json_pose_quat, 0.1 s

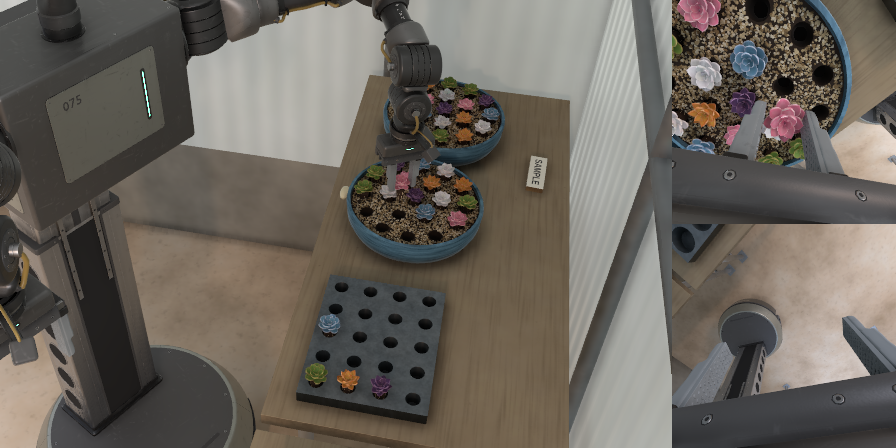R 482 -411 484, 0 0 -100, 0 -100 0, 110. L 400 490 154, 0 0 -100, -53 -85 0, 35. Base. Camera 1128 -640 1289, -45 57 -69, 77 64 2
{"right": {"position": [0.482, -0.411, 0.484], "rotation": [0.000, -1.000, 0.000, 0.000], "gripper": 0.110}, "left": {"position": [0.400, 0.490, 0.154], "rotation": [0.001, -0.961, 0.277, 0.002], "gripper": 0.035}, "base": [0.000, 0.000, 0.000]}

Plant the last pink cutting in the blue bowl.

{"right": {"position": [0.482, -0.411, 0.485]}, "left": {"position": [0.400, 0.490, 0.149], "rotation": [0.000, -0.961, 0.276, 0.001]}}
